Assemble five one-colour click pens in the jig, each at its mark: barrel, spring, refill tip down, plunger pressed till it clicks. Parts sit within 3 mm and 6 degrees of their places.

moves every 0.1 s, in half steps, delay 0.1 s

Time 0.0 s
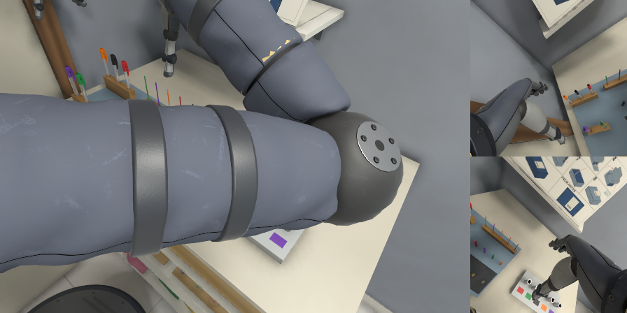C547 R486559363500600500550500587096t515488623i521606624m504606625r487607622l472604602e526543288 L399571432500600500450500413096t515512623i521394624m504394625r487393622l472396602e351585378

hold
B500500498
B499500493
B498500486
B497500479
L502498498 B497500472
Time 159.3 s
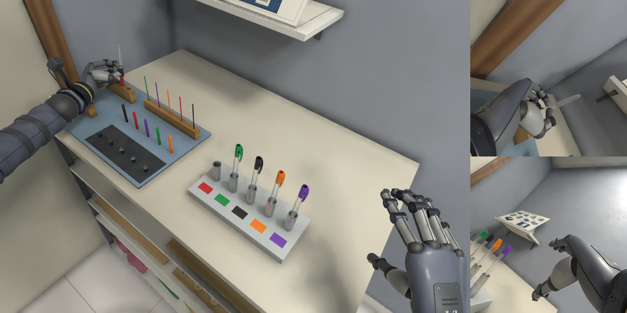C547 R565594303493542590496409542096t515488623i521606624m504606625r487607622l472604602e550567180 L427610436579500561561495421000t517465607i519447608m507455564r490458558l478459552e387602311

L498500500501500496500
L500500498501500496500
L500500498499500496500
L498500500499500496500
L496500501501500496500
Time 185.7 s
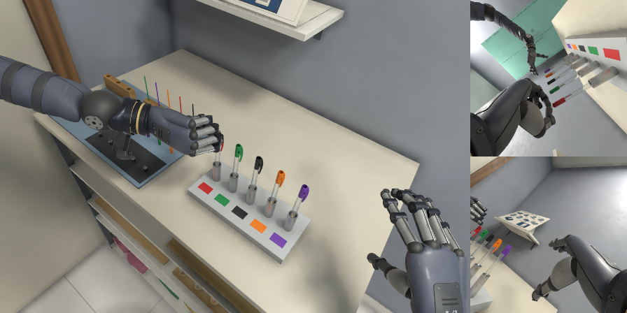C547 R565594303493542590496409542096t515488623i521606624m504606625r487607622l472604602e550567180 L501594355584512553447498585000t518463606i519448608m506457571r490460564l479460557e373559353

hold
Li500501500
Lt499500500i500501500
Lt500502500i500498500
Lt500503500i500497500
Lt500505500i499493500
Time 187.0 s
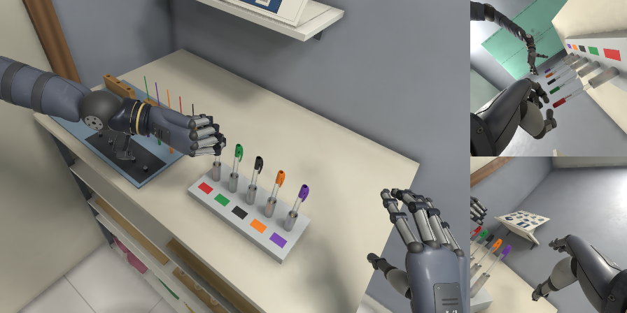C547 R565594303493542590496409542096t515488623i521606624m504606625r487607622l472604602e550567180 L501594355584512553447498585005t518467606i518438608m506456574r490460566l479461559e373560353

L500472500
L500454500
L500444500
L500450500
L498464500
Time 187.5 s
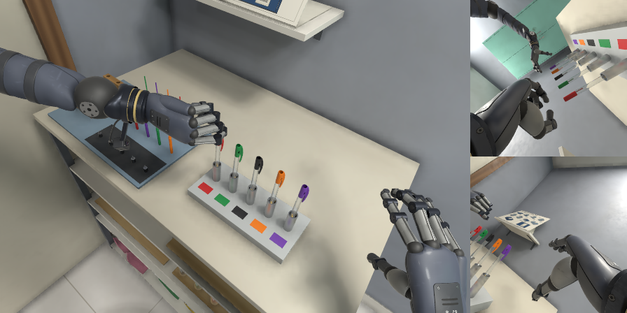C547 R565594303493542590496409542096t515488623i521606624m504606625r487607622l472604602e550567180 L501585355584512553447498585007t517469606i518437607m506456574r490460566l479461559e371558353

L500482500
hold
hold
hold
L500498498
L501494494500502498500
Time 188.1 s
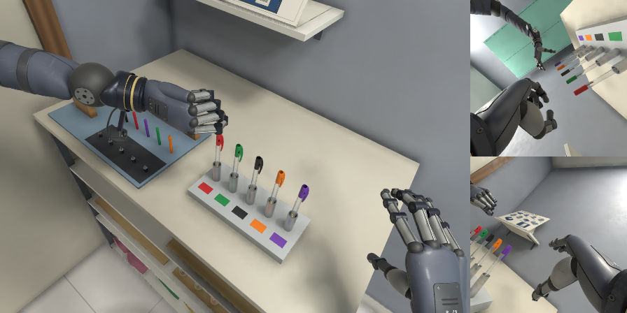C547 R565594303493542590497409542096t515488623i521606624m504606625r487607622l472604602e550567180 L501580355584512553447498585007t517469606i518437607m506456574r490460566l479461559e370557353

L506488485499504494500
L513480476498504488500
L517472467495506482500e514510500
L519466463495504479500e517502506
L519458463495502477500e521500507
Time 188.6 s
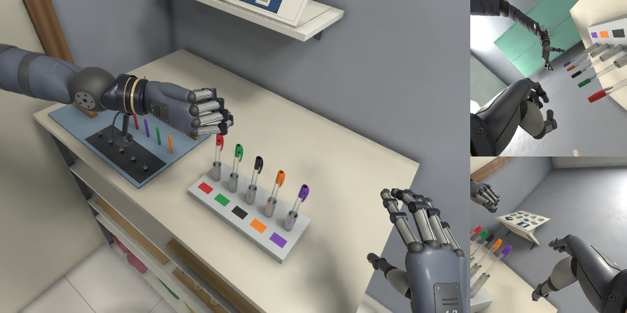C547 R565594303493542590496409542096t515488623i521606624m504606625r487607622l472604602e550567180 L504575349587505550450506586007t517469606i518437607m506456574r490460566l479461559e372558353

L519456467495498477500e523506505
L518456473493494477500e525504506
L515464480493488479500e527506506
L512472488493482483500e529506506
L512484496493476491500e531506506
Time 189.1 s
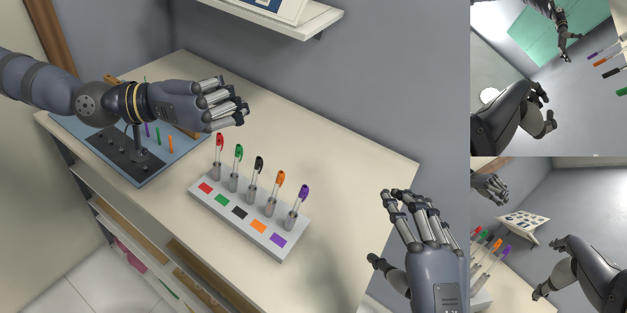C547 R565594303493542590496409542096t515488623i521606624m504606625r487607622l472604602e550567180 L508564342583491555448521582007t517469606i518437607m506456574r490460566l479461559e378559355

L508498501494472499500e531506504
L505514503495472507500e529504504
L501526504498474514500
L498534502499476520500
L496540499500478524500
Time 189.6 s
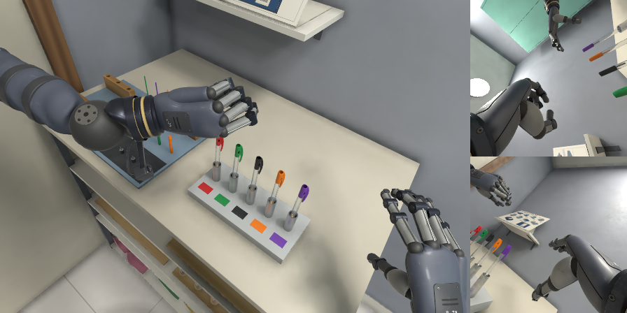C547 R565594303493542590496409542096t515488623i521606624m504606625r487607622l472604602e550567180 L509567343567497574428521566008t517469606i518437607m506456574r490460566l479461559e386560356

L493540497502482528500
L491538495502488526500
L491532495503492522500e512502500
L493524495503494518500e510506499
L495514495501496510500e506502499
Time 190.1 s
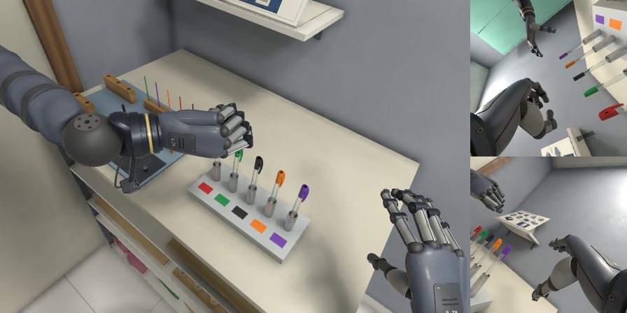C547 R565594303493542590497409542096t515488623i521606624m504606625r487607622l472604602e550567180 L507577342556509582417502556008t517469606i518437607m506456574r490460566l479461559e392560357

L498504498501498504500e502500500
hold
hold
hold
hold
L500512500
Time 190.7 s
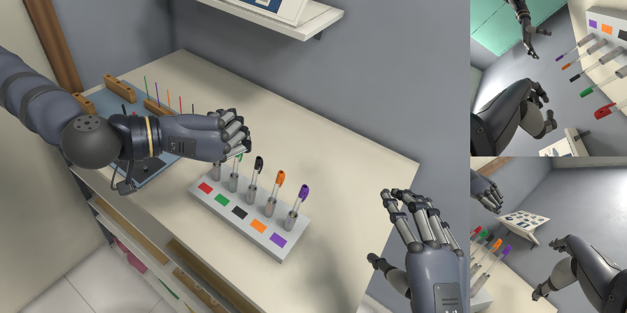C547 R565594303493542590497409542096t515488623i521606624m504606625r487607622l472604602e550567180 L506578342555510583417500556008t517469606i518437607m506456574r490460566l479461559e392560357

L500526500
L500542500
L500550498
L500546498
L500534500
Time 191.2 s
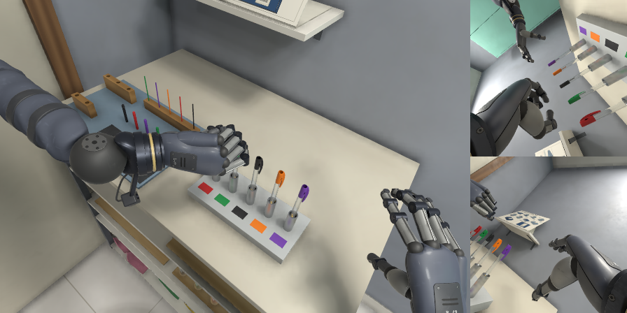C547 R565594303493542590496409542096t515488623i521606624m504606625r487607622l472604602e550566180 L506587342555510583417500556008t517469606i518437607m506456574r490460566l479461559e391565354

L500518500
Le502498502
hold
hold
L500512498
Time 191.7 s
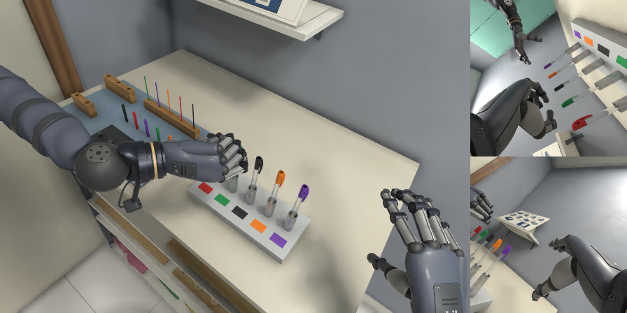C547 R565594303493542590497409542096t515488623i521606624m504606625r487607622l472604602e550567180 L507591342555510583417500556008t517469606i518437607m506456574r490460566l479461559e391567353

L500526498
L500546500
L500560500498500500500
L498568500e501526482
L498568500e506524483
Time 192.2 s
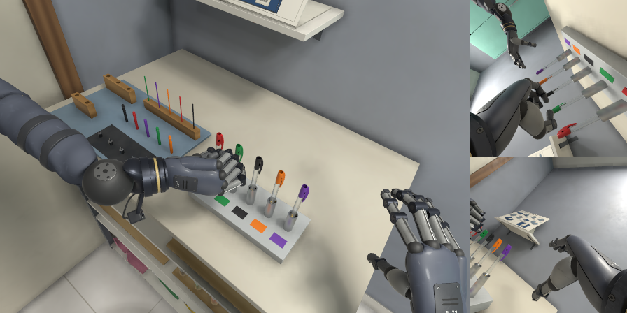C547 R565594303493542590496409542096t515488623i521606624m504606625r487607622l472604602e550567180 L507601342555511583417500556008t517469606i518437607m506456574r490460566l479461559e391571351

L500554500
L500536498
L500516498
hold
hold
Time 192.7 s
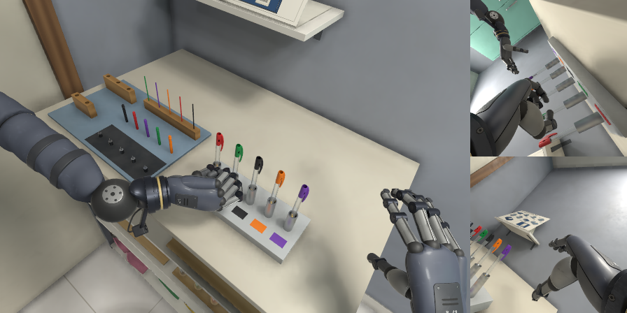C547 R565594303493542590496409542096t515488623i521606624m504606625r487607622l472604602e550567180 L506612342555511583417500556008t517469606i518437607m506456574r490460566l479461559e392576347

L505498507
L511498517
L514500526
L517500530
L516500524
L511500519
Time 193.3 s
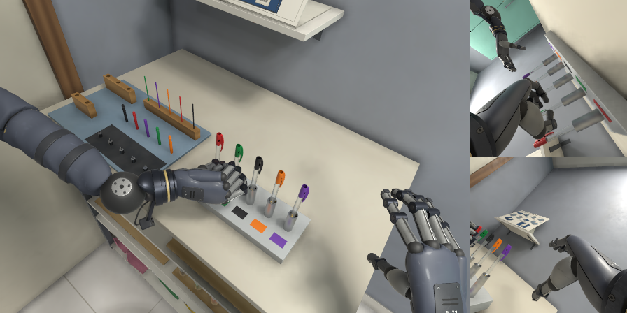C547 R565594303493542590497409542096t515488623i521606624m504606625r487607622l472604602e550567180 L509612347555511583417500556008t517469606i518437607m506456574r490460566l479461559e393575348

hold
hold
L500500500
Lt500495500i500504500
hold
Li500504500
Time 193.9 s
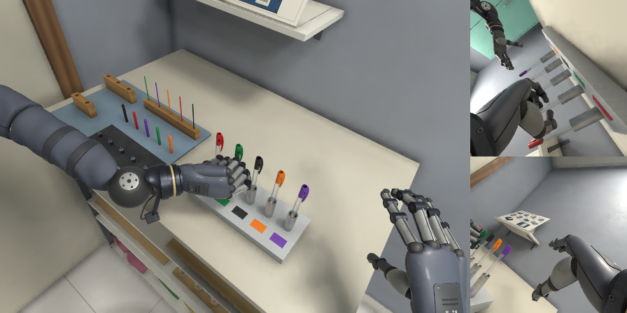C547 R565594303493542590496409542096t515488623i521606624m504606625r487607622l472604602e550567180 L511612349555511583417500556004t517467606i518439607m506456574r490460566l479461559e394575348

Li500505500
Lt500499500
Li501505500
Lt500501499i500501499
Lt500499498i500502498m500500497r500500497l500500498
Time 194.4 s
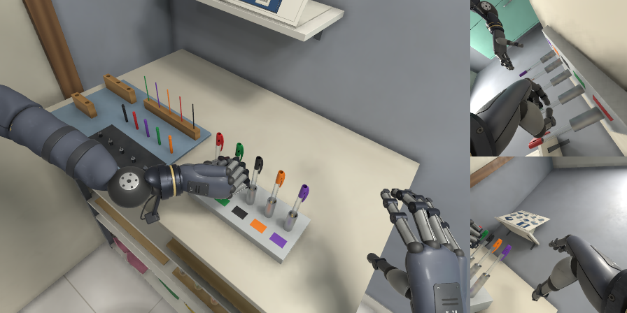C547 R565594303493542590496409542096t515488623i521606624m504606625r487607622l472604602e550567180 L511612349555511583417500556000t517464606i519444608m506456574r490460566l479461559e394575348

hold
Lt501497499i501503499m500500497r500500497l501500497
Lm500500497r500500497
Lm500500497l501499498
Lt500496499i500503499m500500497r500500497l500500498
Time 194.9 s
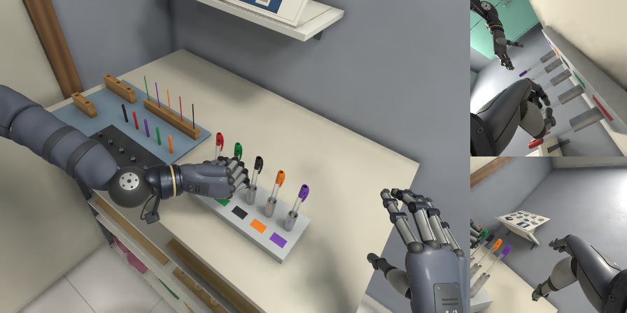C547 R565594303493542590496409542096t515488623i521606624m504606625r487607622l472604602e550567180 L511612349555511583417500556000t518465606i519445607m506456570r490460562l479461556e394575348

L500492500m500500497l500500498
L500478500m500500497r500499498l500499498
L500464500502500500500e500480514
L498454500i500503498m500499498r500499499l500499499
L500452500
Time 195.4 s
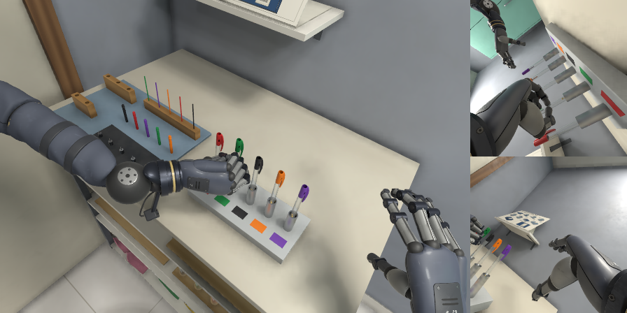C547 R565594303493542590496409542096t515488623i521606624m504606625r487607622l472604602e550566180 L511606349555510583417500556000t518463605i519446607m506456566r490459559l479460553e394571351

L500458500r500499499l500499499
L500472500
L500488500
hold
hold
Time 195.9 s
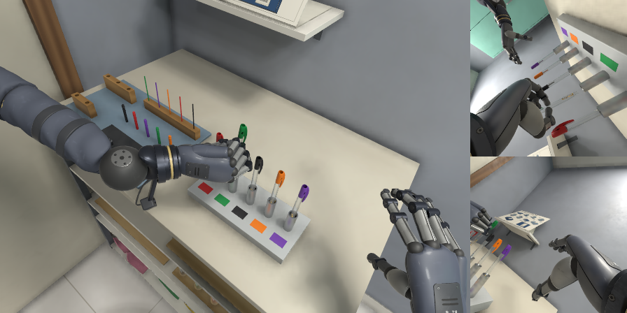C547 R565594303493542590496409542096t515488623i521606624m504606625r487607622l472604602e550566181 L511599349555510583417500556000t517463606i519446607m506455565r490458558l478459552e393569352

hold
L500484500
L500466500
L500440500e501468520
L498422500e500456524
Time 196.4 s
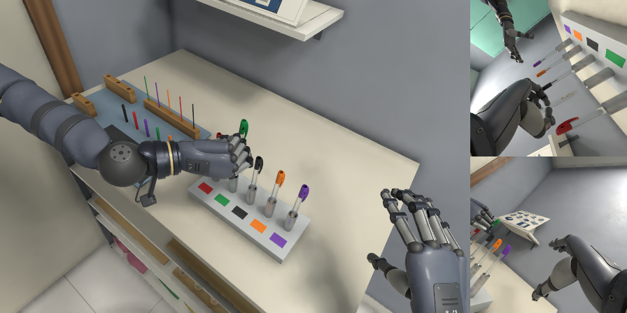C547 R565594303493542590497409542096t515488623i521606624m504606625r487607622l472604602e550566181 L511595349555510583417500556000t517463606i519446607m506455565r490458558l478459552e393567353

L490410512498498500500e492448525
L483414521494494499500e485448522
L483442521488484500500t500497499i500502500r499499499e498468514
L487472520482474499500e515492504
L487488520480470499500
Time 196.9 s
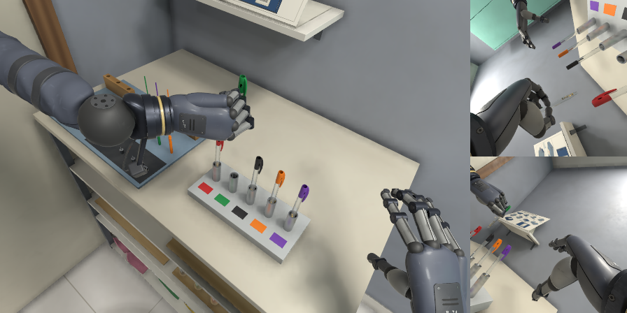C547 R565594303493542590496409542096t515488623i521606624m504606625r487607622l472604602e550566181 L508575352551514585414503551000t517463606i519447606m506455564r490458558l478459552e392556359

L485492522478468499500t501496498i501503499
L482494529478468499500
L479494533478468499500
L477494534478468499500
L477494534478468499500
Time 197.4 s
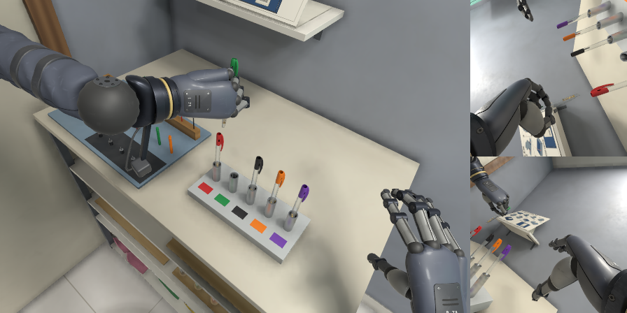C547 R565594303493542590497409542096t515488623i521606624m504606625r487607622l472604602e550566181 L503574360525532591403511523000t518462606i520448607m506455564r490458557l478458552e396557359

L479496533480468499500
L479494533480470499500e512494502
L477494536478470499500e511490504
L477494538477468497500e511492504
L477496536478468499500
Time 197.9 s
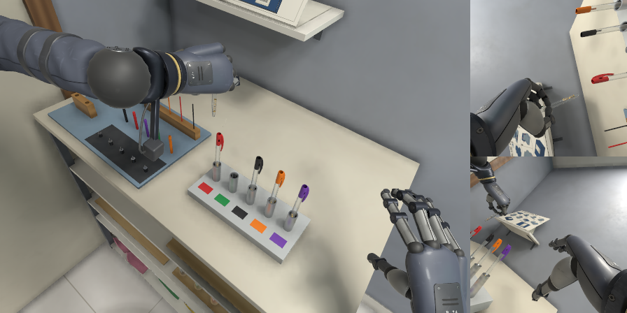C547 R565594303493542590497409542096t515488623i521606624m504606625r487607622l472604602e550566181 L496573369500550586401513492000t518462606i520448607m506455564r490458557l478458552e399556359

L477496536478468499500
L477496538480470499500
L475498538480470499500
L474500540478468499500
L474502542478468499500
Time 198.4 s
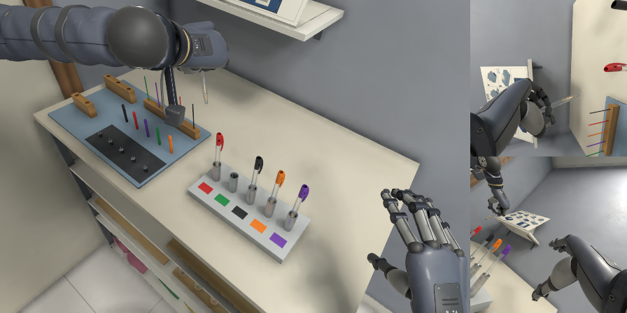C547 R565594303493542590497409542096t515488623i521606624m504606625r487607622l472604602e550567180 L488573378478567571408510462000t518462606i520448607m506455564r490458557l478458552e401555359

L474502542478470499500
L472502543479470497500
L470504541485470492500
L469508539490470487500
L469508539496468484500
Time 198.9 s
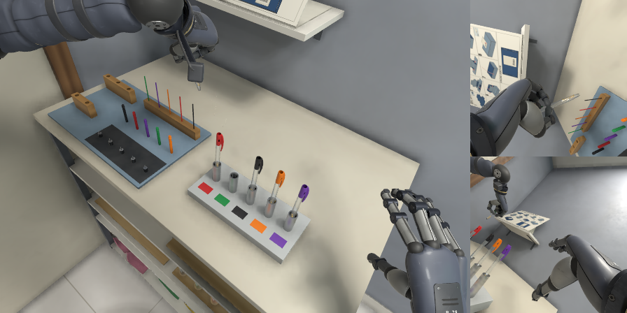C547 R565594303493542590497409542096t515488623i521606624m504606625r487607622l472604602e550567180 L481574389463580548423502436000t518462606i520448607m506455564r490458557l478458552e402555360

L471508539499468482500e484504498
L471510539499470480500e480504499
L470512541499470480500
L466514541499470482500
L466514541497470482500
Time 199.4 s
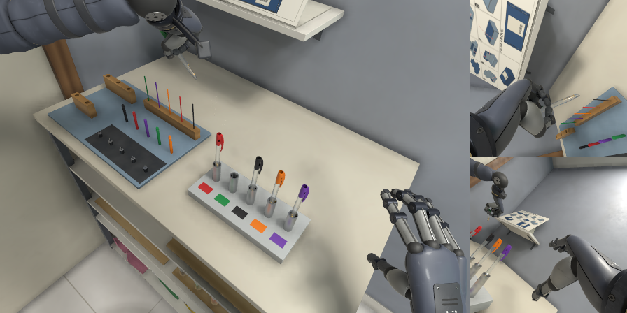C547 R565594303493542590497409542096t515488623i521606624m504606625r487607622l472604602e550567180 L473577399465587534446511417000t518462606i520448607m506455564r490458557l478458552e398557359

L466516543497470480500
L466516543499470480500
L466516541499470482500
L466516541499470482500
L466516541497470480500
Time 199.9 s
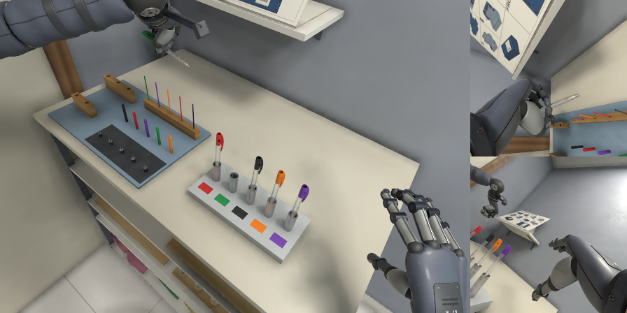C547 R565594303493542590496409542096t515488623i521606624m504606625r487607622l472604602e550567180 L464582410473593524473516405000t518462606i520448607m506455564r490458557l478458552e393559358

L466516541497470480500
L466516541499470482500e492500499
L466518541499470482500
L466516541499470480500
L466516541497470480500
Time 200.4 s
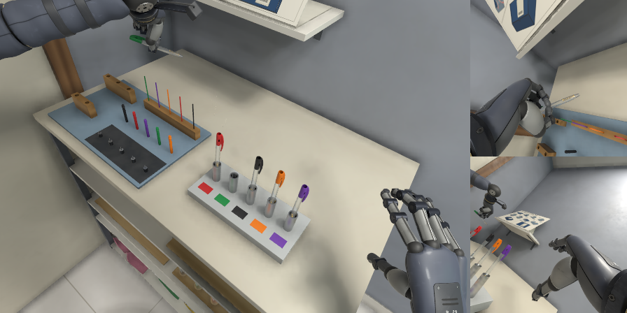C547 R565594303493542590496409542096t515488623i521606624m504606625r487607622l472604602e550567180 L455586421484598516504516401000t518462606i520448607m506455564r490458557l478458552e391561357

L466516541497470482500
L467518539497470482500
L467516539499472482500
L467516537499472482500
L469516535499470482500
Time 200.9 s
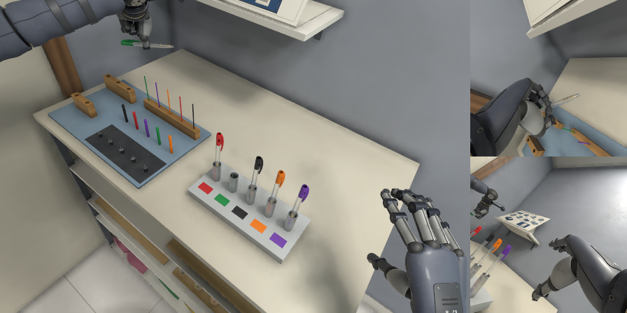C547 R565594303493542590497409542096t515488623i521606624m504606625r487607622l472604602e550567180 L447591432499599511533511406000t518462606i520448607m506455564r490458557l478458552e391562356

L474516530499470482500
L479516523497470482500
L483522519497474482500
L479546525498482488500
L476576530
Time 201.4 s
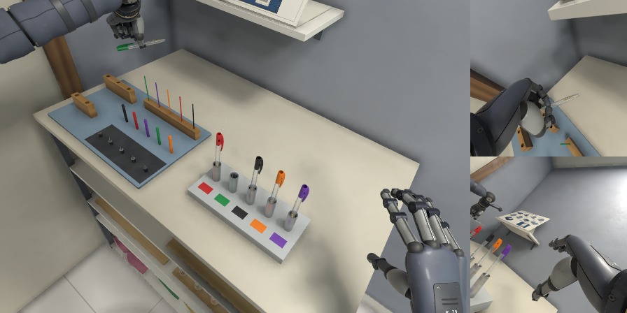C547 R565594303493542590497409542096t515488623i521606624m504606625r487607622l472604602e550567180 L441596440513599510558501418000t518462606i520448607m506455564r490458557l478458552e394563356

L483590521e507516491
L493588507e506518489
L500568500
L500544498
L500520498502500500500
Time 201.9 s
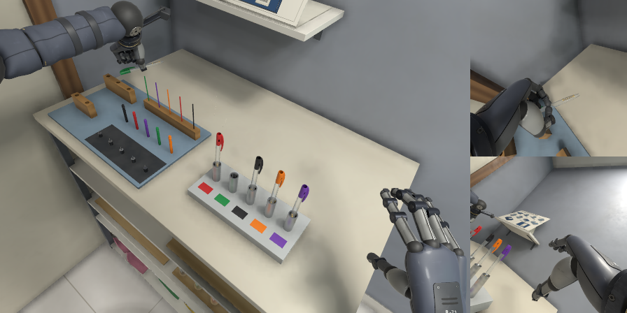C547 R565594303493542590496409542096t515488623i521606624m504606625r487607622l472604602e550567180 L437617444514598510561499420000t518462606i520448607m506455564r490458557l478458552e397567354

hold
hold
hold
L500498500501492496500
L500500498505484491500
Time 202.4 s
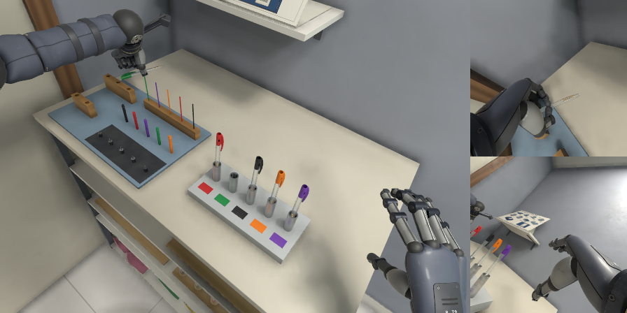C547 R565594303493542590496409542096t515488623i521606624m504606625r487607622l472604602e550567180 L437619444515598511561499421000t518462606i520448607m506455564r490458557l478458552e397568353

L497504496510488486500
L495508497515496482500
L491502495522500472500
L489490494529500461500
L482478488539500448500
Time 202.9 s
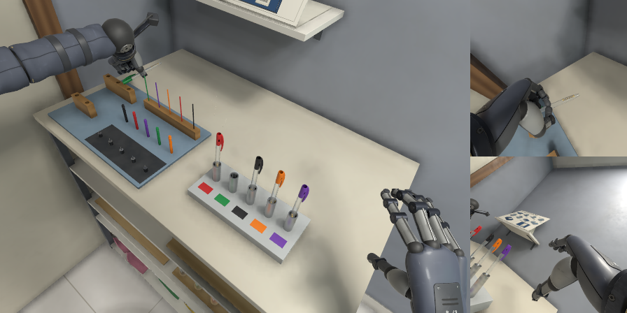C547 R565594303493542590497409542096t515488623i521606624m504606625r487607622l472604602e550567180 L437620443532591525566498425000t518462606i520448607m506455564r490458557l478458552e390572350

L478472485548500438500e396534437
L475474479551500434500t500497499e410540424
L474478477553500432500
L472484476549500434500
L472492478546500439500i500503499
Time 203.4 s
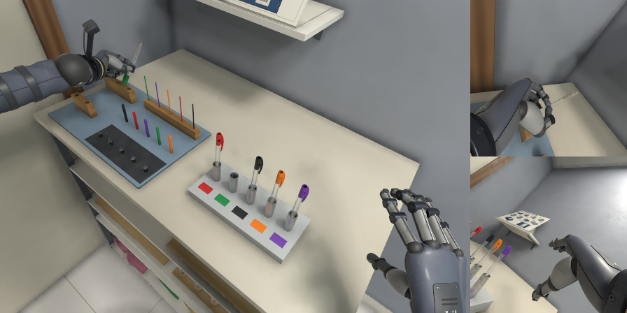C547 R565594303493542590496409542096t515488623i521606624m504606625r487607622l472604602e550567180 L432610439574536557563493423000t518461606i520448607m506455564r490458557l478458552e368588327

L473500480541500447500
L475510479534500457500
L486512484522498472500
L497510492
hold
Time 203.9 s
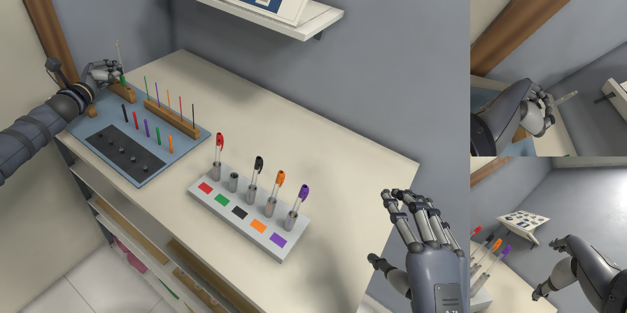C547 R565594303493542590497409542096t515488623i521606624m504606625r487607622l472604602e550567180 L427609436579496561561492421000t517462606i520449606m506455564r490458557l478458552e388602310

hold
L500502500500500498500t500496498
hold
hold
hold
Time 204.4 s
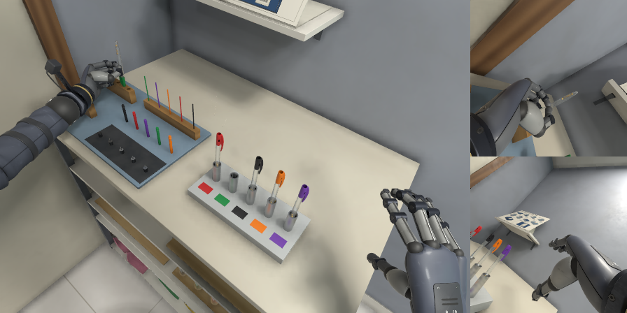C547 R565594303493542590496409542096t515488623i521606624m504606625r487607622l472604602e550567180 L427609436579495561561492421000t517461606i520449606m506455564r490458557l478458552e390603309

L502494500
L502490500
L500486500
L500488500
L500492500
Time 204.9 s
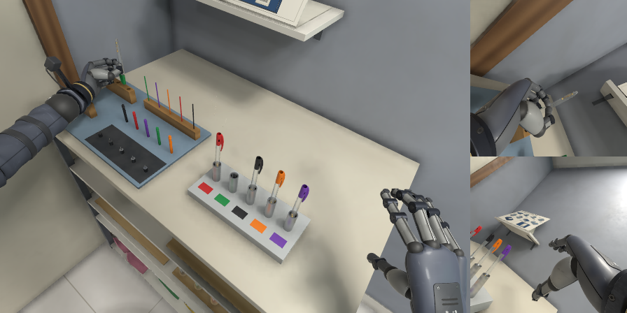C547 R565594303493542590496409542096t515488623i521606624m504606625r487607622l472604602e550567180 L427607436579495561561492421000t517461606i520449606m506455564r490458557l478458552e389602310

hold
hold
hold
L500516498
L498528498
hold
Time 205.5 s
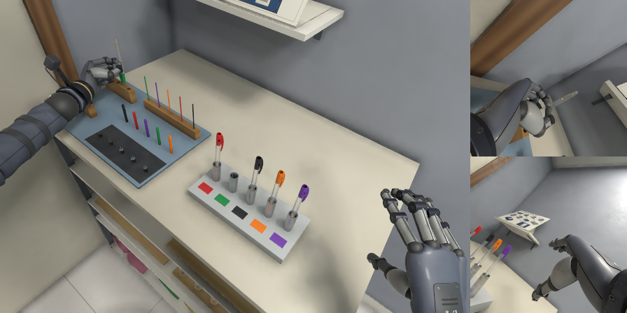C547 R565594303493542590496409542096t515488623i521606624m504606625r487607622l472604602e550567180 L427608436579495561561492421000t517461606i520449606m506455564r490458557l478458552e389602310

L500500500
L502498500
hold
hold
L500498500
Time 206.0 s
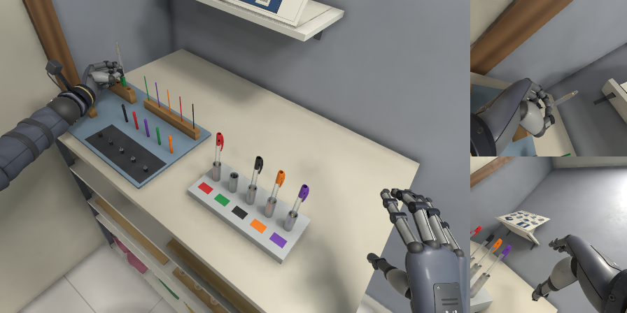C547 R565594303493542590496409542096t515488623i521606624m504606625r487607622l472604602e550567180 L427610436579495561561492421000t517461606i520449606m506455564r490458557l478458552e391603309

hold
hold
L500490500
L500480502
L498476502502500502500
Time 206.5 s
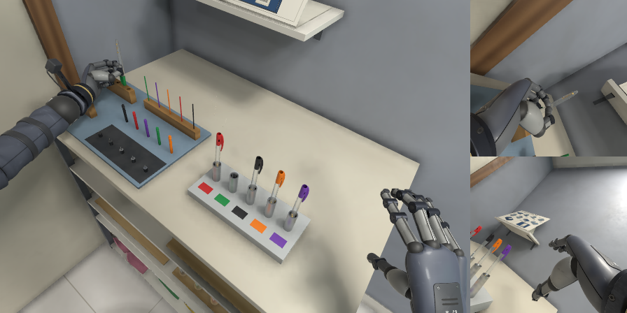C547 R565594303493542590496409542096t515488623i521606624m504606625r487607622l472604602e550567180 L427607436579495561561492421000t517461606i520449606m506455564r490458557l478458552e389602310

L498478500
L500488500
hold
L500500500
hold
L500504500
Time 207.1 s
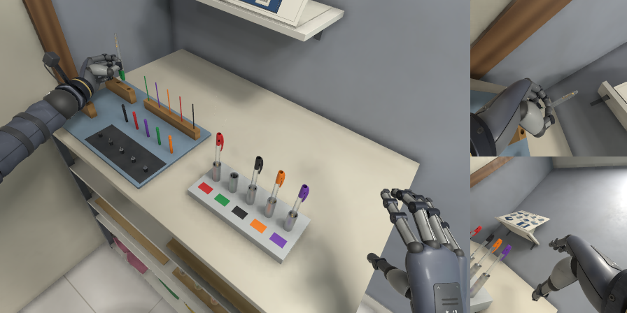C547 R565594303493542590496409542096t515488623i521606624m504606625r487607622l472604602e550567180 L427605436579495561561493421000t517461606i520449606m506455564r490458557l478458552e387602310

L498524498
L498542498
hold
L502502500
L500496500
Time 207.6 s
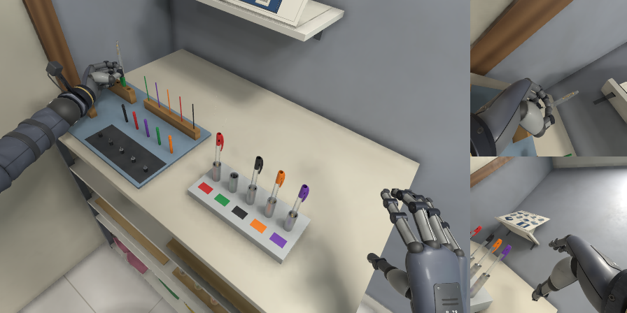C547 R565594303493542590497409542096t515488623i521606624m504606625r487607622l472604602e550567180 L427610436579495561561493421000t517461606i520449606m506455564r490458557l478458552e391603310

L498496500
hold
hold
hold
L500492500
L500482502
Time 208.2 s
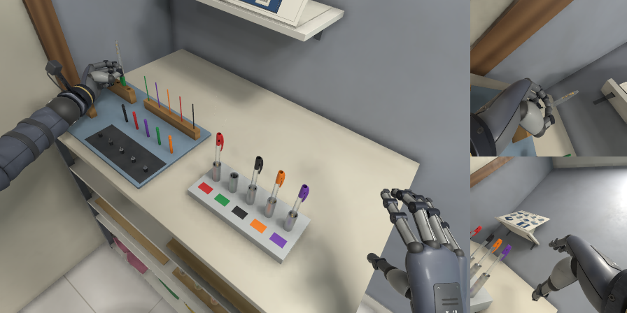C547 R565594303493542590497409542096t515488623i521606624m504606625r487607622l472604602e550567180 L427609436579495561561493421000t517461606i520449606m506455564r490458557l478458552e391603309

L502476502500502498500
L502476502
L502478500
L502480500498500500500
L500488500
